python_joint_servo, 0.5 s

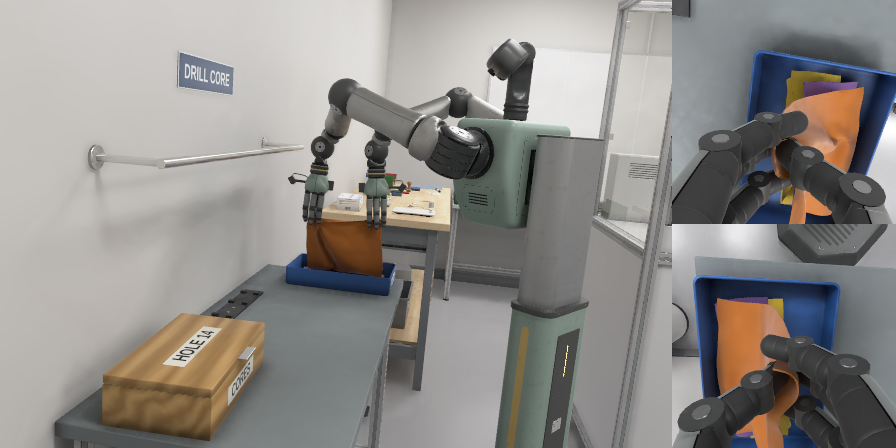R joints 117 -1 -117 90 -63 33 47, 484 46 216, -10 -2 -99, -70 71 6, 0, tips 0 -5 144, 23 -6 144, 0 10 150, -23 -5 144. L joints 114 15 -130 74 -70 28 -84, 636 191 213, 0 10 -99, 66 -74 -8, 0, tips 0 3 144, 23 7 143, 0 -12 150, -23 2 144. Torso joints 783. Base. Camera -808 1428 534, 72 -67 -17, -67 -74 7
right.servo_j([2.042, -0.022, -2.045, 1.572, -1.102, 0.568, 0.812])
right.gripper.move(0.000)
right.move_thumb(0.000, -0.005, 0.144)
right.move_index(0.023, -0.006, 0.144)
right.move_middle(0.000, 0.010, 0.150)
right.move_ring(-0.023, -0.005, 0.144)
left.servo_j([1.997, 0.265, -2.262, 1.288, -1.223, 0.491, -1.459])
left.gripper.move(0.000)
left.move_thumb(0.000, 0.003, 0.144)
left.move_index(0.023, 0.007, 0.143)
left.move_middle(0.000, -0.012, 0.150)
left.move_ring(-0.023, 0.002, 0.144)
torso.move(0.783)
base.move(0.000, 0.000, 0.000)

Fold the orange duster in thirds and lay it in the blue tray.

right.servo_j([2.085, -0.056, -2.099, 1.575, -1.049, 0.610, 0.641])
right.move_thumb(0.000, 0.006, 0.138)
right.move_index(0.023, -0.006, 0.143)
right.move_middle(0.000, -0.005, 0.144)
right.move_ring(-0.023, -0.005, 0.143)
left.servo_j([2.020, 0.268, -2.293, 1.319, -1.170, 0.489, -1.649])
left.move_thumb(0.000, -0.008, 0.138)
left.move_index(0.023, 0.006, 0.143)
left.move_middle(0.000, 0.004, 0.143)
left.move_ring(-0.023, 0.003, 0.143)
torso.move(0.782)
